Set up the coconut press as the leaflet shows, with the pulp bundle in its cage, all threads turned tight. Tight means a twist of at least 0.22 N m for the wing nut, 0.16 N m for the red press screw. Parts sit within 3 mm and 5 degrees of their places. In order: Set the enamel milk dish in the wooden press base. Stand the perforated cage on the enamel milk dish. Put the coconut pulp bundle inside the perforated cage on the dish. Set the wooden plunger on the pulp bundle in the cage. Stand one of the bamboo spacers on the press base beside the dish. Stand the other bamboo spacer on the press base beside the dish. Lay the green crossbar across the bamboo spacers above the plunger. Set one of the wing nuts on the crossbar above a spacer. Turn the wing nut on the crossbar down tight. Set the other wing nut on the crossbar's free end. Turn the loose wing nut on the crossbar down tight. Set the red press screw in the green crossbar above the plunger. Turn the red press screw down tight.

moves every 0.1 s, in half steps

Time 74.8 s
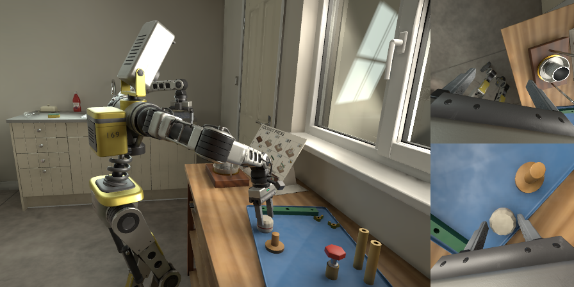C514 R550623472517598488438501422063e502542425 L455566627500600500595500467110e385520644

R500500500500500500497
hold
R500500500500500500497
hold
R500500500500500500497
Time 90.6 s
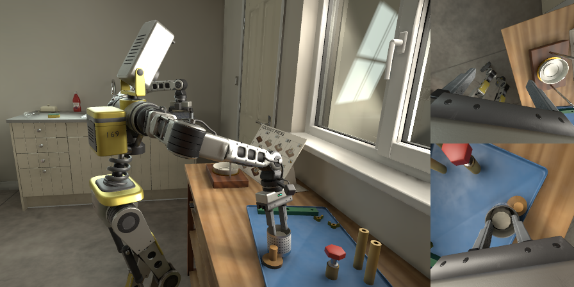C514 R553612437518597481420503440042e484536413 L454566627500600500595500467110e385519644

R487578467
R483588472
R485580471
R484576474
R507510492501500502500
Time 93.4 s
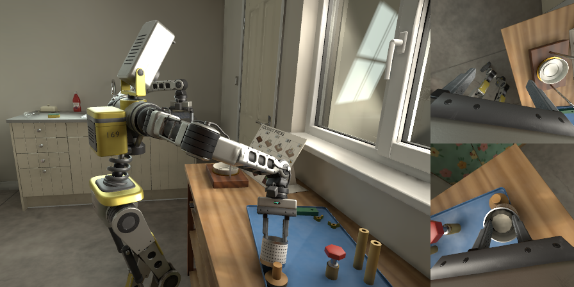C514 R547615423493587451401500515043e493538418 L455566627500600500595500467110e385519644

R496486470500514500500
R496478450500524500500 L500500500
R495476440500528500500
R497490441500526500500
R494512441496522501500
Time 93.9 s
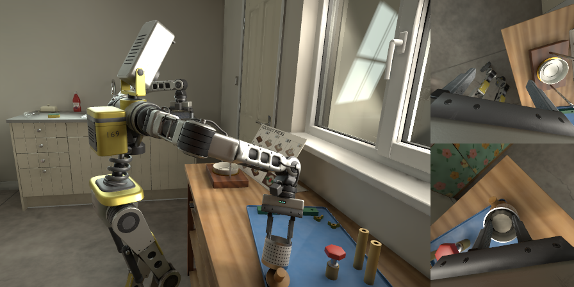C514 R547609414486588455405500531043e491537417 L454566627500600500595500468110e385519644

R492532448492516503500
R491544456
R488546459 L505496491
R486546457
R505510491501500502500 L507494489 B500500500
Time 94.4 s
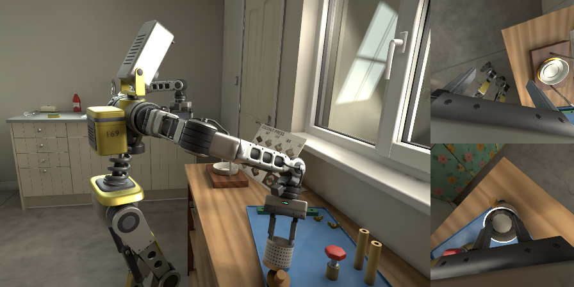C514 R548609413483589457408501539043e492537418 L454567628501600500595499468110e385519644

R505510491 L505494491
hold
hold
R497512492 L500500500
R498510494
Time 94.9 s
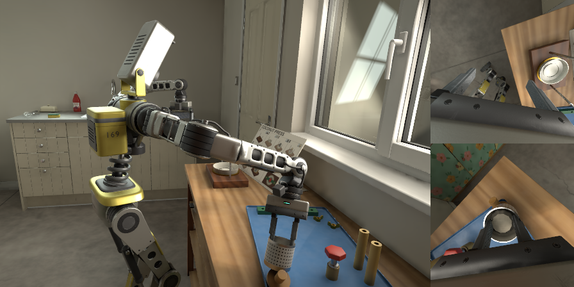C514 R549609412482589458408500539043e492538418 L454566627500600500595500468110e385520644

R498508494 L502500496
R499506496
R499504496
R499502498
hold
R499500506 L500500500
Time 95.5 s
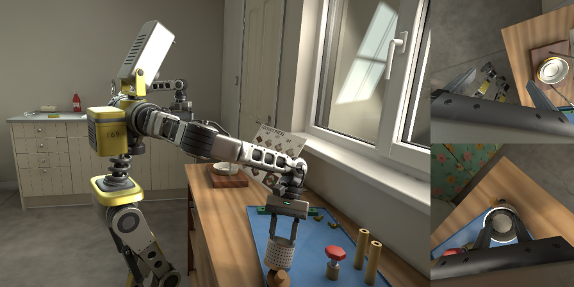C514 R548609413482589458408500539043e492537418 L455566627500600500595500468110e385520644

R497498512
R498496517
R498494520
R497492522
R499488524
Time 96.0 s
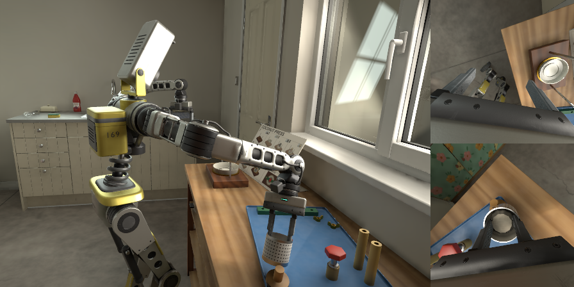C514 R548608417482589458408500539043e492537418 L455566627500600500595500468110e385520644

R497474525
R497460528
R496460524
R497472518
R499484508
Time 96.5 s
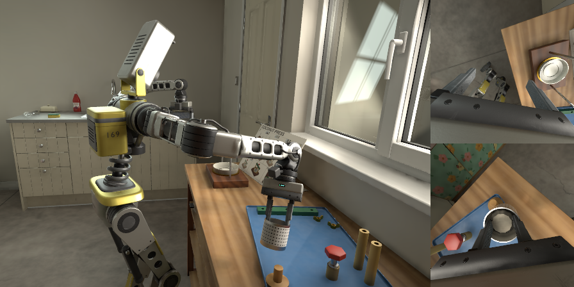C514 R547600423482589458408500539043e492537418 L455566627500600500595500468110e385520644

R500494503
hold
hold
R499496518503496500500
R501490540504490502500
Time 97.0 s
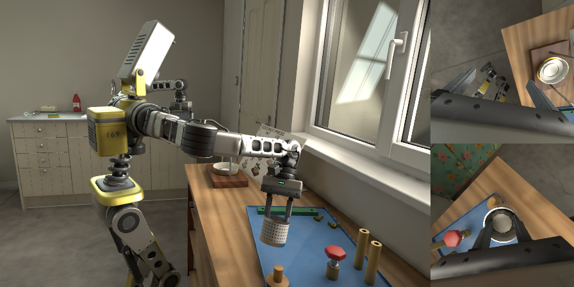C514 R547599426483589458407499537043e492537418 L455566627500600500595500468110e385520644

R502482570508482504500
R502478593511474507500
R502474611513468507500
R502472624513466507500
R502470628513466507500
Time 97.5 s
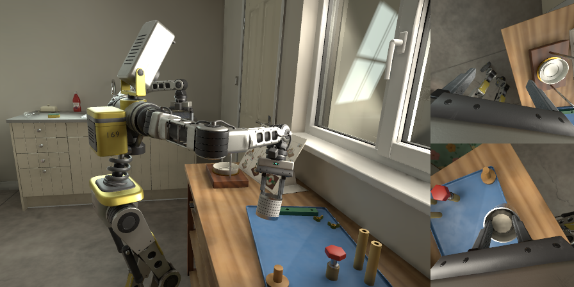C514 R547593450487592464401492514043e500539423 L455566627500600500595500468110e385520644

R502470628515464506500
R501470627515464506500e555506553
R498470626512464506500e556498560
R497470628511464504500e552498566
R494470627512464503500
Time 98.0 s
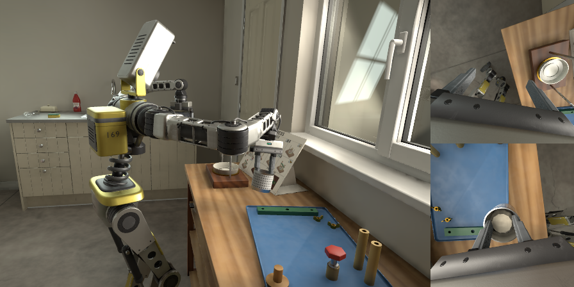C514 R547585489494596473404487476043e514540439 L455567627500600500595500468110e385519644

R491468627512462503500e547490575
R488468627512462503500e539468579 Le500498500
R486468626511462501500e532452579
R482468625511460501500e527452586
R479468624510460500500e521462588
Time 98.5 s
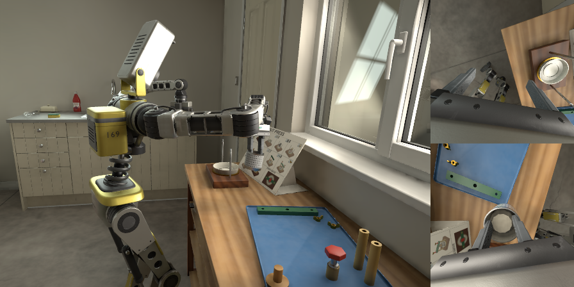C514 R543576523501598482420490441043e525532461 L455566627500600500595500468110e385519644

R476468624510460500500e515470590
R472468622510460500500
R469466622509460498500
R465466623509460495500
R461466621509460495500
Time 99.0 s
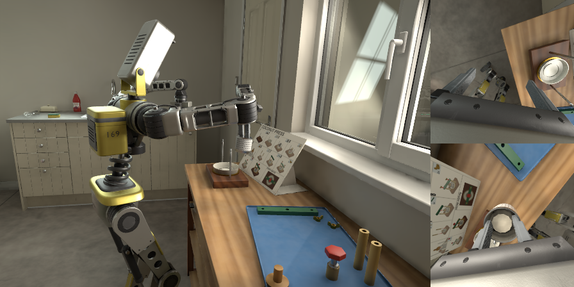C514 R535567556508599491447497415043e527526487 L455566627500600500595500468110e385519644

R459470619509460495500e480478597
R457478619506458495500e472478599
R457494619505458493500e466492599
R455518617507460492500e462504594
R463552604505464493500e465522579
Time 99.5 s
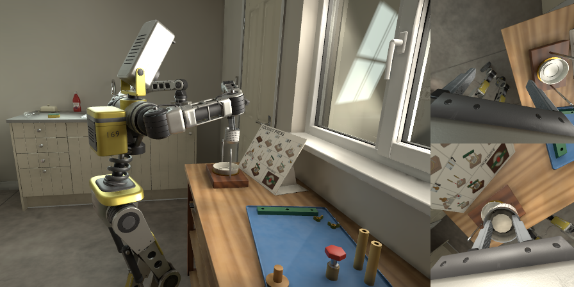C514 R523567588515599501483504402043e519523514 L454567627500600500595500468110e385519644

R469578586503470495500e470536565
R479600563503480495500e479552547
R487610541502486496500e486562531
R493602521e494562515
R498584507502496499500e499544506
